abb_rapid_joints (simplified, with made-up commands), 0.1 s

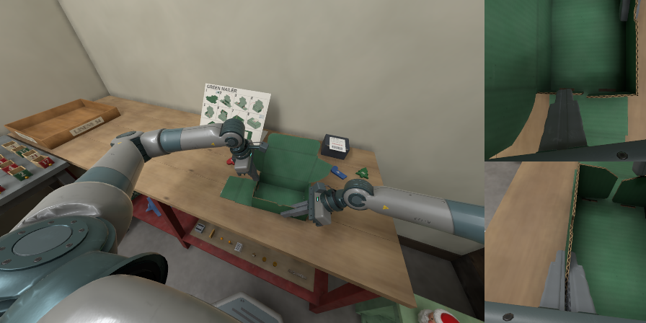R joints 81 34 -105 113 -87 37 -28, 489 31 20, -10 64 -76, 99 16 1, 3. L joints 64 50 -66 125 -111 83 -4, 556 186 79, 26 -25 -93, -94 -30 -18, 0. Torso joints 664. Base. Head 26 43. Camera 127 37 595, 65 32 -68, 44 -90 0
T_ROB_R: MoveAbsJ [81.0,33.7,-104.9,113.1,-87.2,36.8,-27.8], v10, fine, tool0;
T_ROB_R: g_MoveTo 2.6;
T_ROB_L: MoveAbsJ [63.8,50.0,-66.2,124.6,-111.3,83.0,-4.4], v10, fine, tool0;
T_ROB_L: g_MoveTo 0.0;
Set_torso [664.1];
Set_base [0.0,0.0,0.0];
Set_head [26.4,43.0];

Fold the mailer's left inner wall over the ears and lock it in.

T_ROB_R: MoveAbsJ [79.9,33.6,-105.1,112.1,-86.7,36.5,-29.3], v80, fine, tool0;
T_ROB_R: g_MoveTo 0.0;
T_ROB_L: MoveAbsJ [64.8,51.6,-65.2,126.5,-109.0,84.0,-4.1], v150, fine, tool0;
Set_torso [663.2];
